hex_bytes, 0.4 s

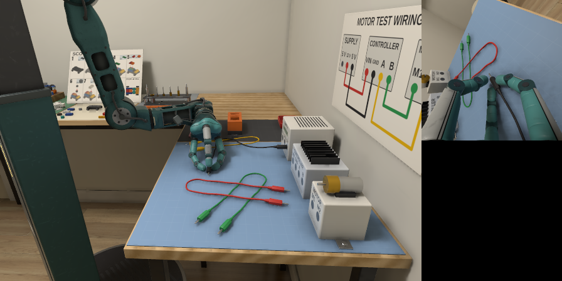R -17 344 649, 6 61 -79, -5 79 61, 18, tips 0 -17 153, 15 9 152, -15 9 152. Base. Camera 364, -1 39 92, 100 3 0

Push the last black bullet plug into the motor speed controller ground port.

7F981580E800800800FFF8008647CB7837B37BC87B7B57BE800800800
